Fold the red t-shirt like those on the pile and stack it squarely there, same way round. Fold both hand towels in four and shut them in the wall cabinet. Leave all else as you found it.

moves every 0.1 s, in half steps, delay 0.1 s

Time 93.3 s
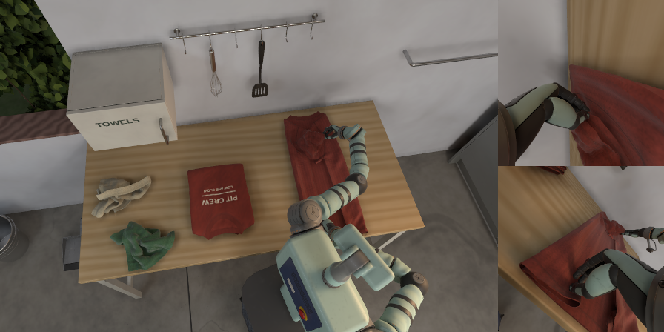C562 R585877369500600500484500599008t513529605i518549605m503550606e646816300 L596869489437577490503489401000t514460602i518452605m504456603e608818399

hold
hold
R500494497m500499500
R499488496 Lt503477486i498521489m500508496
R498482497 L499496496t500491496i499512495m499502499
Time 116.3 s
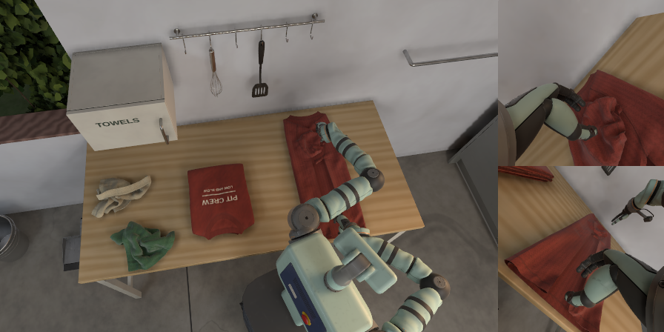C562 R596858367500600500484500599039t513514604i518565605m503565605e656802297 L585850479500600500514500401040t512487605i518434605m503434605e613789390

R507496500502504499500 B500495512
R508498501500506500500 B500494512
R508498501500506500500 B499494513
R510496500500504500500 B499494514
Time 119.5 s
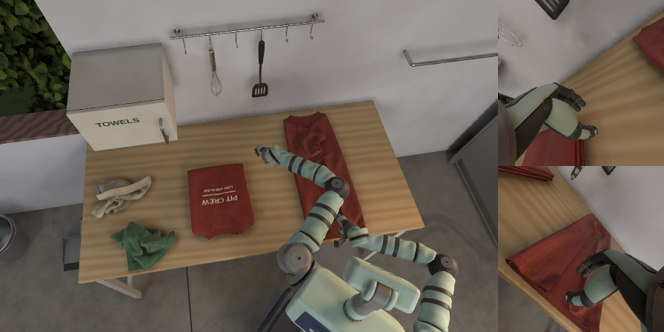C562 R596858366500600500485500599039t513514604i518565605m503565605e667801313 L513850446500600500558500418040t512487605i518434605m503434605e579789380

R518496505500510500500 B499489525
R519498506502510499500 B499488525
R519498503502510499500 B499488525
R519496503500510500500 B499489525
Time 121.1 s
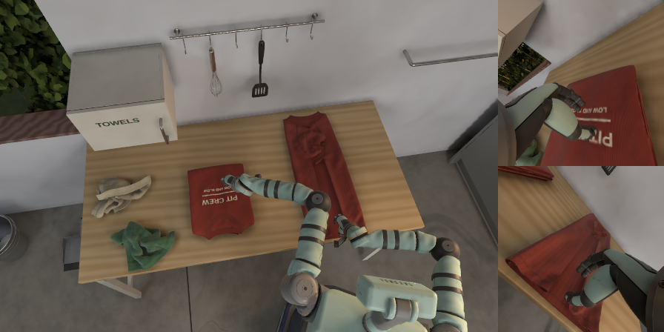C562 R596858366500600500485500599039t513514604i518565605m503565605e671798326 L479850409500600500579500439040t512487605i518434605m503434605e562789366

R519498503501508502500 B499489524
R519496503501508502500 B499489524
R518496505500510500500 B500489524
R518496505500510500500 B500489523
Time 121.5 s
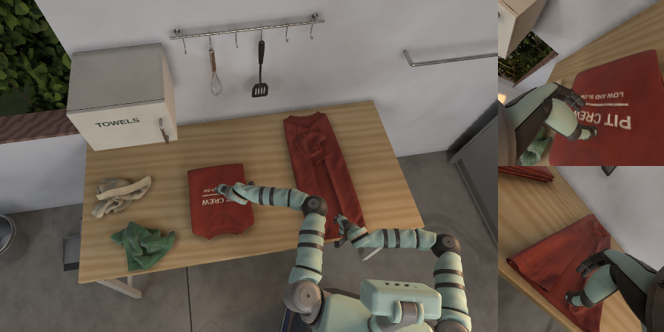C562 R596858366500600500484500599039t513514604i518565605m503565605e672798330 L473850399500600500583500445040t512487605i518434605m503434605e559789362

R518498505500510500500 B499490522
R518498505500510500500 B499490522
R517496503502508499500 B499490523
R517496503502508499500 B499490522
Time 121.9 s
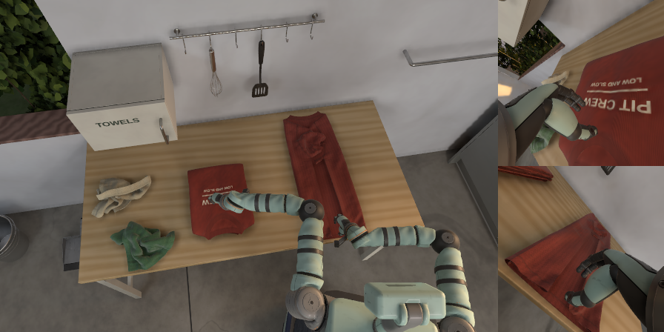C562 R596858366500600500484500599039t513514604i518565605m503565605e673797335 L467850387500600500588500452040t512487605i518434605m503434605e555789357

R517496503500508500500 B499490521
R517498503500508500500 B499490521
R518498505500508500500 B499490521
R515496504500508500500 B500491520
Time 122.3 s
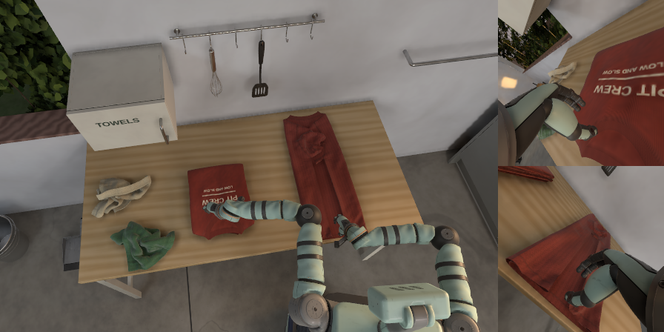C562 R596858366500600500484500599039t513514604i518565605m503565605e673797337 L463850378500600500590500457040t512487605i518434605m503434605e553789353

R514496502500508500500 B500491520
R515498504500508500500 B499491520
R517498503500508500500 B499491519
R516496501500508500500 B499492518
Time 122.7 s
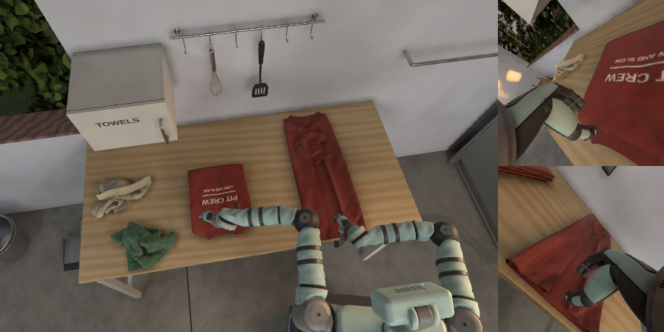C562 R596858366500600500484500599039t513514604i518565605m503565605e673797341 L459850368500600500593500463040t512487605i518434605m503434605e550789348

R516496501500508500500 B499492518
R514498502500508500500 B500492518
R512498504500506500500 B500492517
R513498505500506500500 B499492516
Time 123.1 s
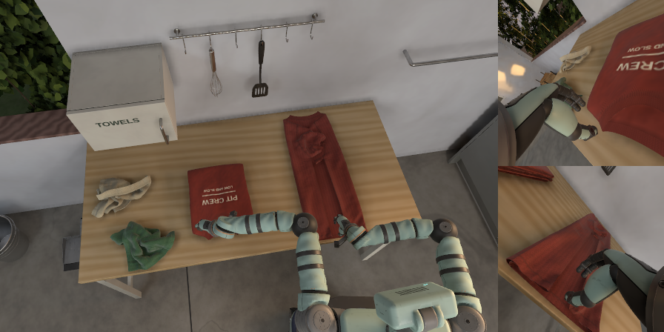C562 R596858366500600500484500599039t513514604i518565605m503565605e673796343 L456850360500600500595500468040t512487605i518434605m503434605e549789346

R514496502500506500500 B499493516
R514494500502506499500 B500493515
R511496502502506499500 B500493514
R512498504500506500500 B499494514
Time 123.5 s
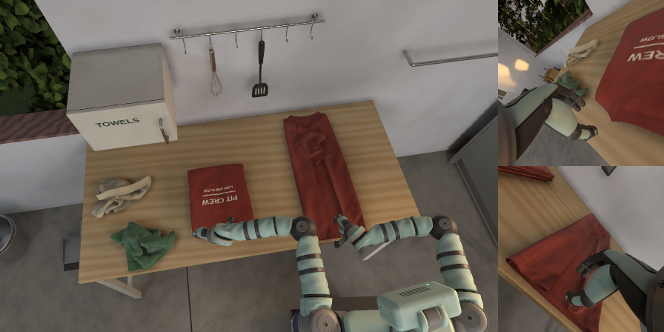C562 R596858366500600500484500599039t513514604i518565605m503565605e673796347 L454850351500600500596500473040t512487605i518434605m503434605e547789341

R512498504500506500500 B499494514
R510496500500506500500 B499494513
R510496500 B500494512
R510498500500504500500 B500495511
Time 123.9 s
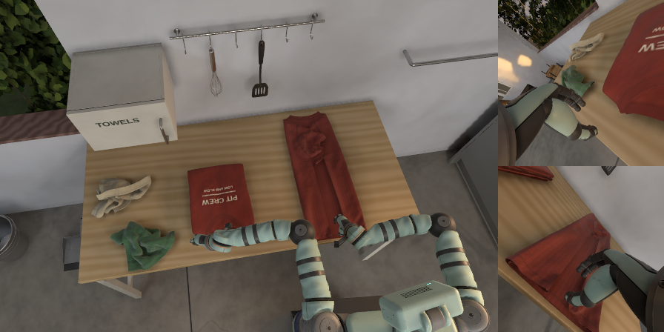C562 R596858366500600500484500599039t513514604i518565605m503565605e673795349 L453850345500600500597500476040t512487605i518434605m503434605e546789338

R511498502500504500500 B500495511
R508496501500504500500 B499495511
R507496500500504500500 B499496510
R509496499500504500500 B500496509
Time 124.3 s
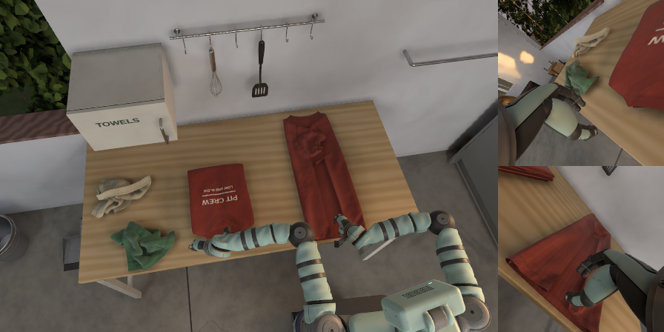C562 R596858366500600500484500599039t513514604i518565605m503565605e672795350 L452850340500600500598500479040t512487605i518434605m503434605e545789337

R507496500500504500500 B500496508
R508498501 B500497507
R508498501501502502500 B500497506
R506498501501502502500 B500497506
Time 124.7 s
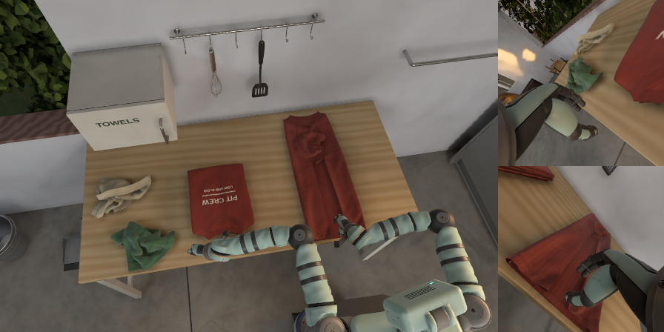C562 R596858367500600500484500599039t513514604i518565605m503565605e672795352 L452850336500600500598500482040t512487605i518434605m503434605e545789335

R506496498500502500500 B499497506
R506496498500502500500 B499498505
R504496499500502500500 B500498504
R504498499 B500499503
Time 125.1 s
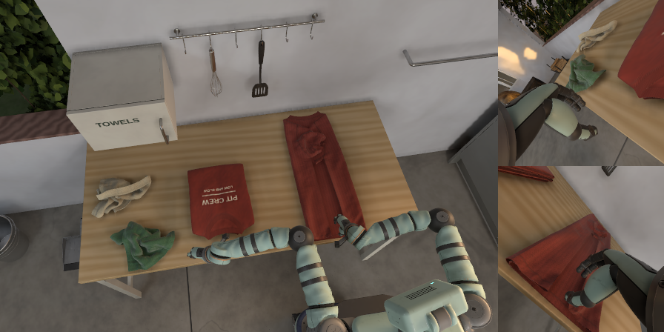C562 R596858366500600500484500599039t513514604i518565605m503565605e672795353 L451850333500600500599500483040t512487605i518434605m503434605e545789333

B500499502
B500499502
hold
R503496498500502500500
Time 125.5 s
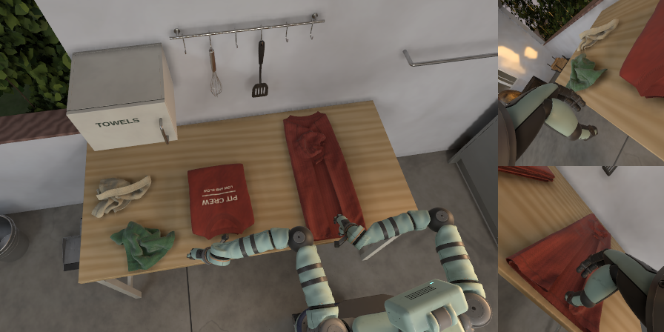C562 R596858366500600500484500599039t513514604i518565605m503565605e672795353 L451850332500600500599500484040t512487605i518434605m503434605e544789333

hold
hold
hold
R503498498
R504504495504494502500e510522500
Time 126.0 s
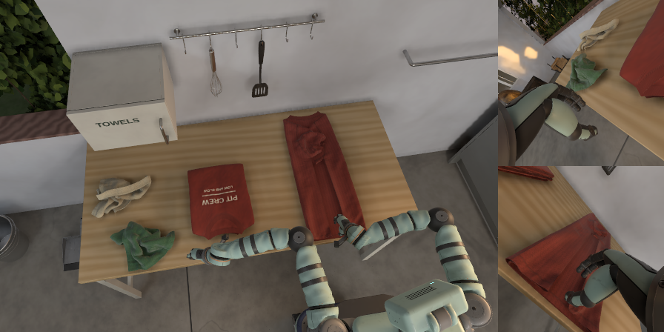C562 R596858366500600500484500599039t513514604i518565605m503565605e672795353 L451850332500600500599500484040t512487605i518434605m503434605e544789333

R503514491506488505500e520548498
R505522487511482509500e533572494
R509524484516480513500e546592485
R515520483523482516500e555610474
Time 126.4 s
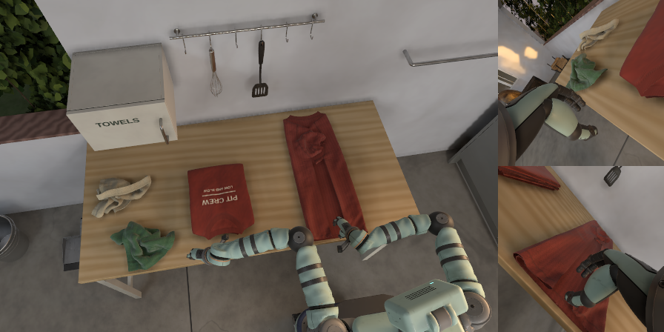C562 R597863364494600507473491596039t513514604i518565605m503565605e679809352 L451850332500600500599500484040t512487605i518434605m503434605e544789333

R524510486529486517500e564618458
R539502490534492518500e570620444
R555490496539502517500e575614429
R571480497541510513500e571604416
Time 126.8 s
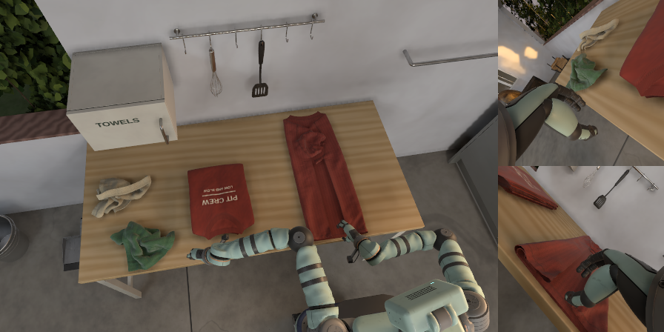C562 R604863363481593530470465589039t513514604i518565605m503566605e694834340 L451850332500600500599500484040t512487605i518434605m503434605e544789333

R583474501542518507500e566586410
R588474500538522503500e557568414
R583474496532522500500e547552424
R570478495525520497500e535536439
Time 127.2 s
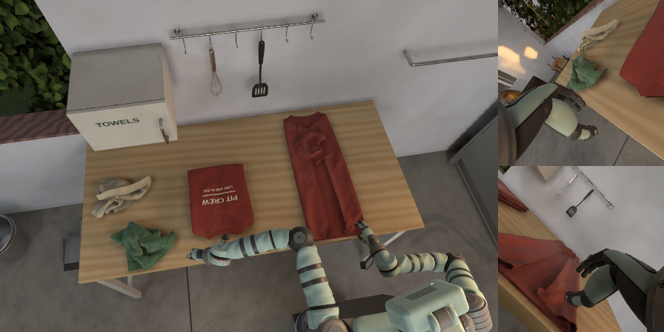C562 R620858364484582554481443580039t513514604i518565605m503566605e704847326 L451850332500600500599500484040t512487605i518434605m503434605e544789333

R547484497516514499500e521520461
R522492497509508499500
hold
hold
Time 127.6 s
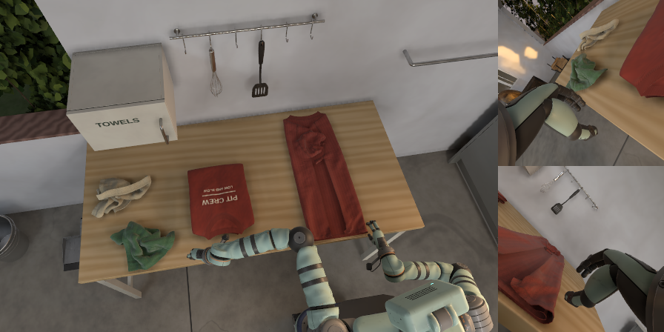C562 R629856363490577563488436576039t513514604i518565605m503566605e710852316 L451850332500600500599500484040t512487605i518434605m503434605e544789333

hold
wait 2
R500496500
hold
hold
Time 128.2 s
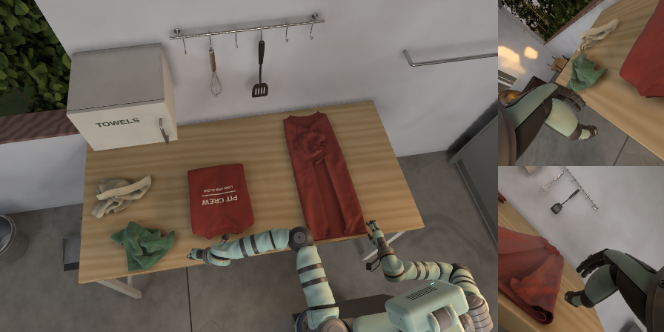C562 R628856364490577564488436576039t513514604i518565605m503566605e709852316 L451850332500600500599500484040t512487605i518434605m503434605e544789333

R500498497
L499496496
L496496488
L490494478500498503500e494520499
L482490467499496506500e492538499
L474484455500498507500e485548496
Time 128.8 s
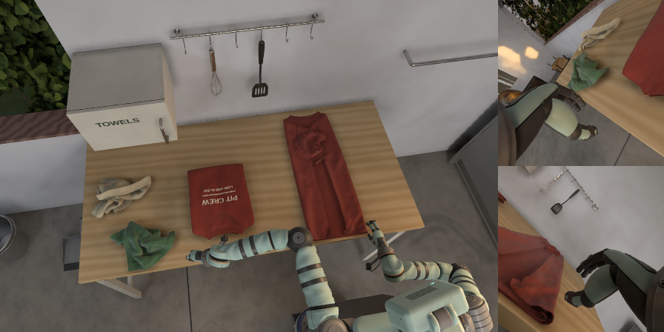C562 R628856364490577564488436576039t513514604i518565605m503566605e709852316 L450850330499600500599501485040t512487605i518434605m503434605e543790333

L468478447500498510500e478556493
L464470445498502514500e476566487
L464460445494508516500e475578481
L467448450492514520500e472588473
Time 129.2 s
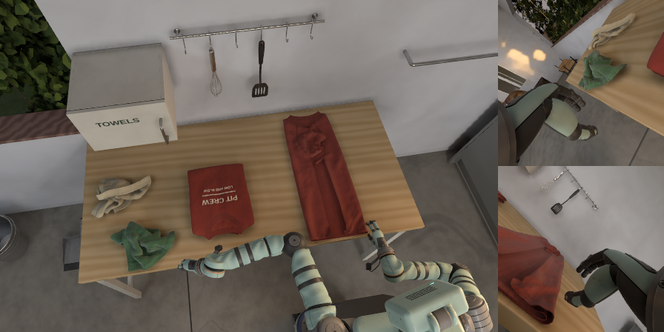C562 R628856364490577563488436576039t513514604i518565605m503566605e709852316 L443846319492600499599508485040t512487605i518434605m503434605e539802331

L477440463490524524500e472596466
L489432484485534527500e474600455
L507430517481544528500e476602444
L535432564486554525500e481596440
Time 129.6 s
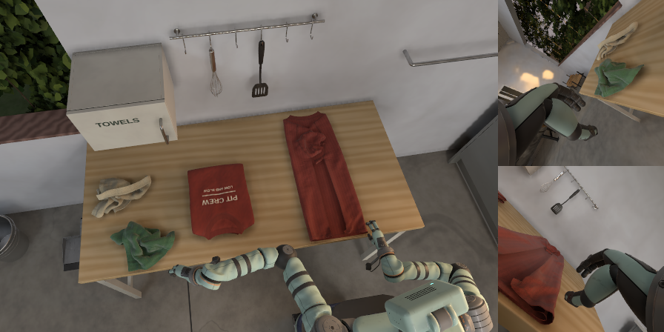C562 R628856364490577564488436576039t513514604i518565605m503566605e709852316 L436831312471595492590524463040t512487605i518434605m503434605e532827321

L571442616498558514500e490580446
L613456663516556499500e501558460
L647468680530548479500e514536478
L668476671534536464500e520520494
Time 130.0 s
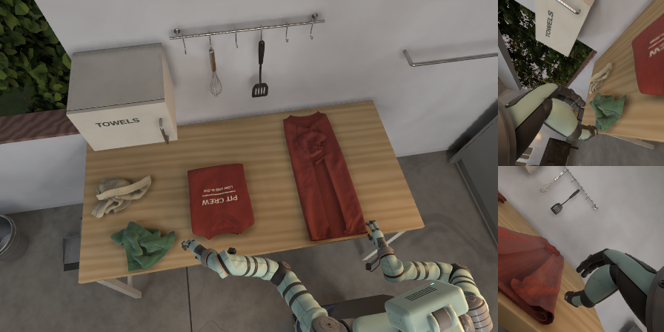C562 R628856364490577564488436576039t513514604i518565605m503566605e709853316 L450820336462593504568531434040t512487605i518434605m503434605e531839313

L680482650530528455500e521510502
L691490631522524451500e523508506
L698498606513518452500e522506504
L700504580507510461500e516510499
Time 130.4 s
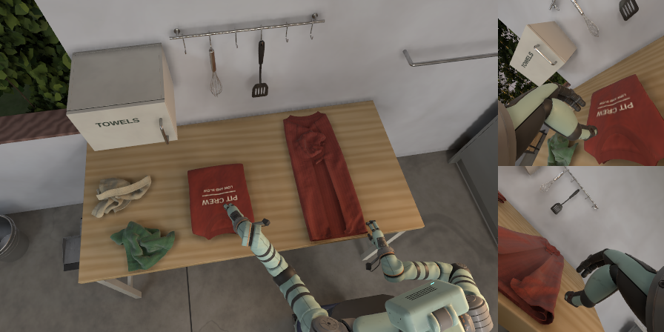C562 R628856364490577564488436576039t513514604i518565605m503566605e709852316 L496818373498596528561523424040t512487605i518434605m503434605e537842313

L682508551503502481500e500512490
L648514526507496503500e485514481
L612516507513494522500e471516472
L589520494520498535500e460514464
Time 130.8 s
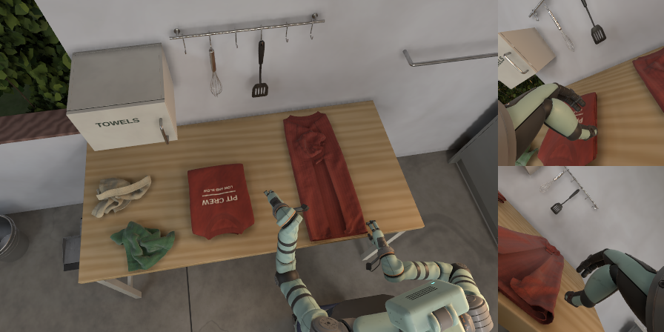C562 R628856364490577563488436576039t513514604i518565605m503566605e709853316 L529821383506595530563520425040t512487605i518434605m503434605e536845310

L582528485525504539500e457514459
L584538473524512534500e456512458
L584546463522520528500e458510456
L582552457519524523500e461508459
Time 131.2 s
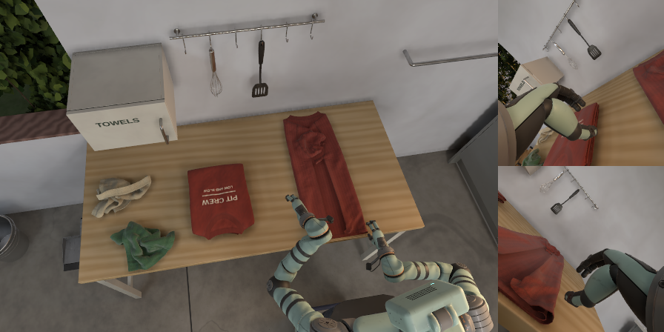C562 R628856364490577564488436576039t513514604i518565605m503566605e709852316 L549829379480586547549551429040t512487605i518434605m503434605e526849299

L578556451515526519500e465506461
L572556445511528512500e468504461
L562552442507528507500e470502465
L553546443505526504500e474500469
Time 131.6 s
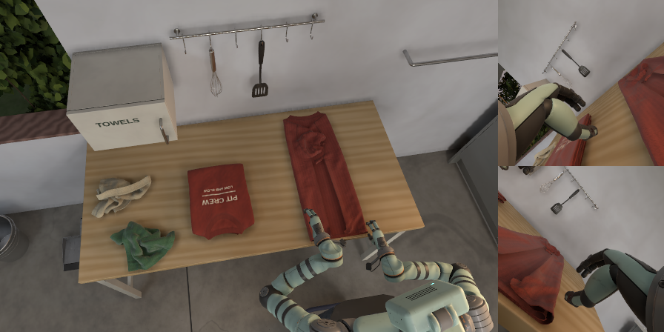C562 R628856364490577564488436576039t513514604i518565605m503566605e709852316 L564841370478578558529562427040t512487605i518434605m503434605e521850293

L545538449503522500500e477498474
L535530456502518499500e482498478
L526522465502514499500e487498485
L516514474500510500500
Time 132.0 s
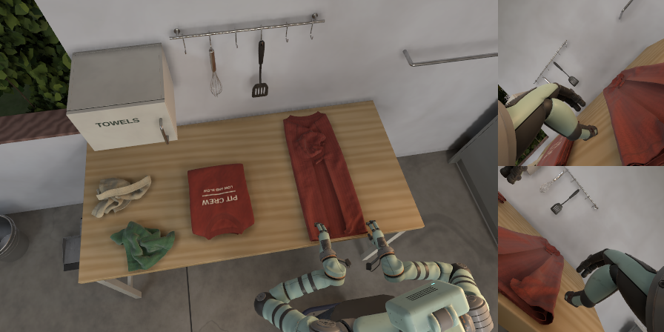C562 R628856364490577564488436576039t513514604i518565605m503566605e709852316 L575851358487577563515564425040t512487605i518434605m503434605e515851286

L510506486
hold
hold
hold
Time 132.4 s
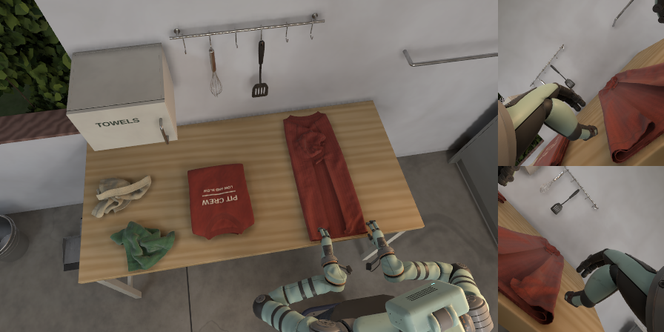C562 R628856364490577564488436576039t513514604i518565605m503566605e709852316 L576853355489577563512564424040t512487605i518434605m503434605e515851285

hold
L499496498
L496498498
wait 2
R500510497t500498500i500501500m500501500 L500510497
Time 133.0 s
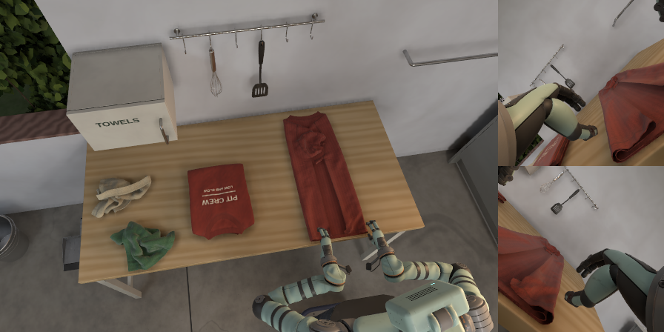C562 R628856364490577564488436576039t513514604i518565605m503566605e709852316 L576853355489577563513564424040t512487605i518434605m503434605e515851285

R500522500503500500500t500497500i500503500m500503500 L502524499503502500500t500502500i500498500m500498500
R500526500t500494500i500505500m500505500 L500530500t500505500i500495500m500495500
R502524499504500502500t500497500i500503500m500502500 L499530498503500500500t500502500i500498500m500498500e495498496
R502526499t500494500i500506500m500505500 L500530497504500499500t500506500i500494500m500494500e496498498
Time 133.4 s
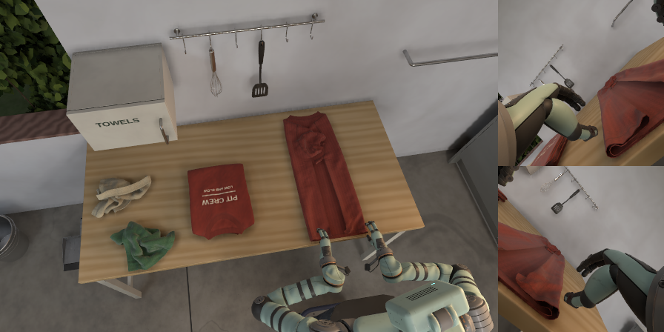C562 R628861364490576565488434575046t512510604i518568605m503569605e710853315 L576859355490576565512565425045t512489605i518432605m503431605e513850283

R500526500503500500500t500498500i500502500m500502500 L502528499504500499500t500502500i500498500m500498500
R499526498504500499500t500494500i500506500m500506500 L500530500503500500500t500507500i500493500m500493500
R500526497t500499500i500501500m500502500 L499530498503500500500t500502500i500498500m500499500
R502526499503500500500t500494500i500506500m500506500e503498500 L500528497503500500500t500507500i500494500m500494500
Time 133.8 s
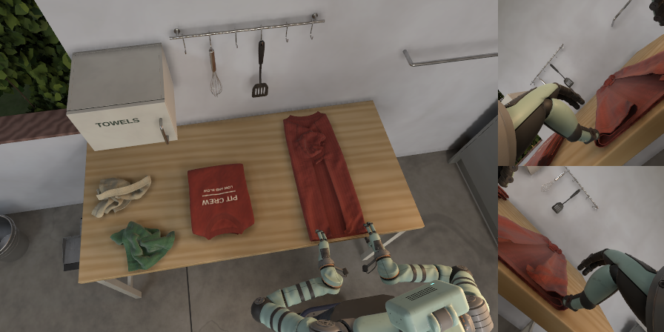C562 R628867364489574567488432573055t512506604i518573605m503573605e711854313 L576866356489574567512568427055t512494605i518427605m503427605e513851282

R500526500t500499500i499501500m500501500 L502528499503500500500t501503500i500498500m500498500
R500526500503500500500t500493500i499506500m500506500 L500530500503500500500t501507500i500493500m500493500
R499526498504500502500t500498500i500501500m500501500 L500530500503502500500t500503500i500497500m500497500
R499524498t500493500i500506500m500507500 L500528497503500500500t500507500i500493500m500493500e501500502
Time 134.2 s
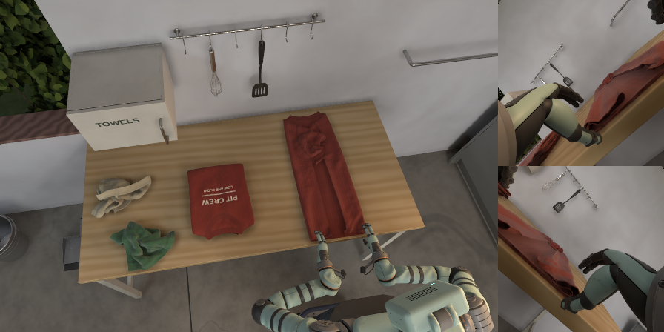C562 R628873364489572568489431571061t512503604i518576605m503576605e711854313 L576872356489572568512569429062t513498605i518423605m503423605e514852280

R502524499503500500500t500494500i500506500m500506500 L500526497503500500500
R502514499 L500516500
Ri500502500
hold
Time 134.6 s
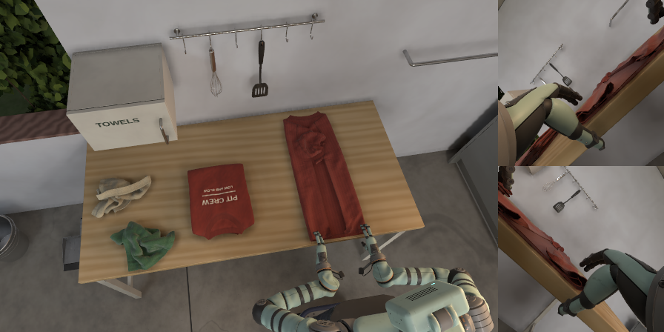C562 R628878365489571570489429570075t512495604i518583605m503583605e710855312 L576878356489571570511570430076t513505605i518416605m503417605e515853280

hold
R500508497 L500508497
R500520497 L500520497
R502524499e497500502 L500524497
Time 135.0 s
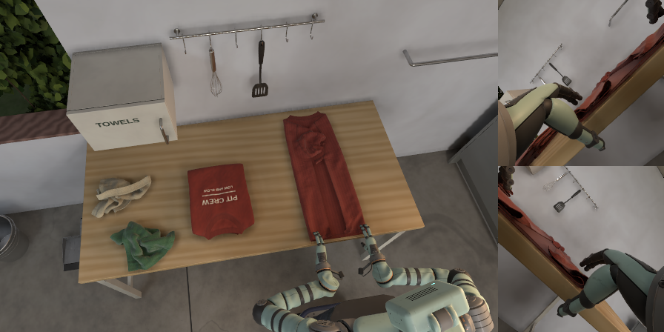C562 R628880364489571570489429570076t512495604i518584605m503584605e710855311 L576880356489571570511570430076t513505605i518416605m503416605e515853280

R500522500 L500522500
R500516500 L500516500
R500510497 L500510497
R500506497 L500506497
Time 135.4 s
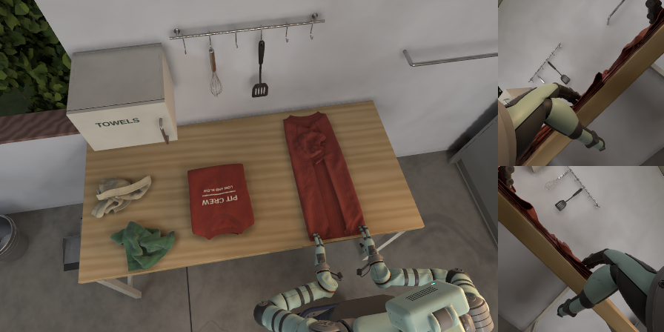C562 R628885365489571570489429570076t512495604i518584605m503584605e709856311 L576885356489571570511570430077t513505605i518416605m503416605e516854279

R500506497 L502504499
L502502499
hold
Li499501500
Rm501499500 Li499502500m501502500
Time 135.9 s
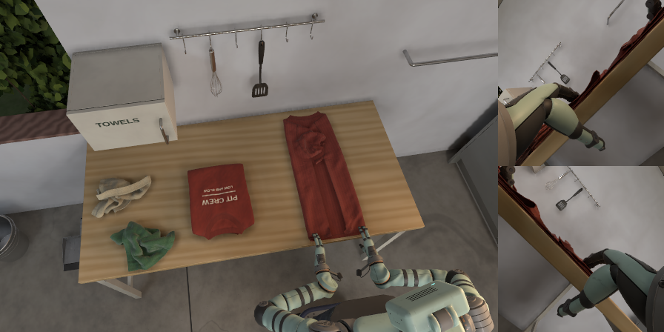C562 R628886364489571570489429570077t512495604i518584605m503585605e709856311 L576886356489571570511571430077t513505605i517415605m503415605e516854279

hold
R501498494m501498500 L501498494
R502498489 L502498489i500502501
R502498486i500498501 L502498486
R502498486m500498501 L501498484i500503501m500503501
R502498486 L501498484
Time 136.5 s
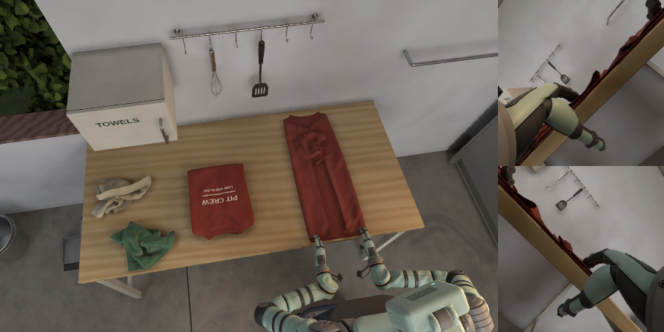C562 R629886362489571570489429570077t512495604i518585605m504584605e710857309 L576886354489571570511570430077t513505605i517415605m504415605e516855278

R502498486m499498501 L502498486
R502498486m499498500 L502500486i500503500
R502498486i500497500 L502500486e500500500
R502498486 L502498486i500504501m499504500
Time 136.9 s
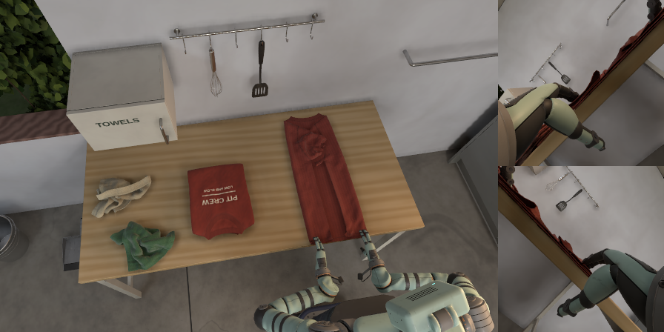C562 R629886360489571570489429570077t512495604i518584605m503584606e710857307 L577886351489571570511571430077t513505605i518416605m504415606e516855276

R502498489m500498500 L502498486500500500500
R504498488m500498500 L502500486
R502498486 L502500486
R502498486e503500500 L502500486
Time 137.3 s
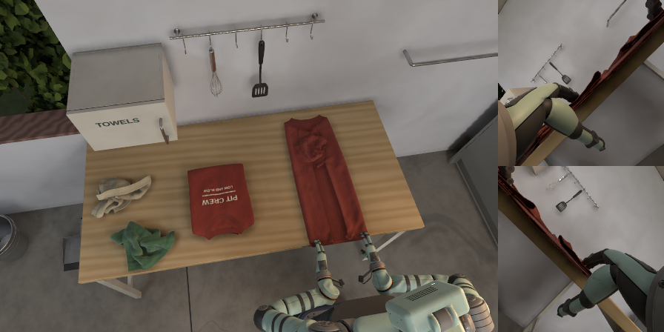C562 R629886357489571570489429570076t512495604i518584605m503584605e711858306 L577885349489571570511571430077t513505605i518416605m503416605e516856275

R501498487i500498501m500498500 L504500488
L501498492
hold
R500498497 Lm501504500
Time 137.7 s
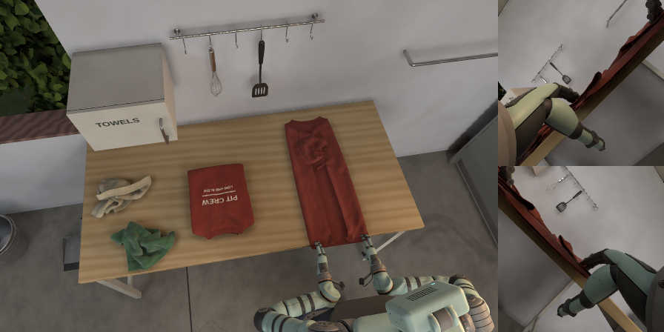C562 R630886355489571570489429570076t512495604i518584606m503584605e711858306 L577885347489571570511571430076t513505605i518416605m503416605e516856274

Li501504500
hold
hold
R500488503 L500488503
